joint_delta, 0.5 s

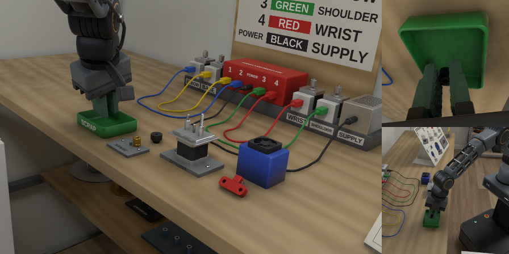R joints -5 45 76 1 39 130, 676 60 925, 34 4 -94, -78 58 -26, 13. Torso joints 486. Camera -60 -227 1193, 92 15 -36, 18 -98 7

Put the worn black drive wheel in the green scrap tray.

R505517503503485493511
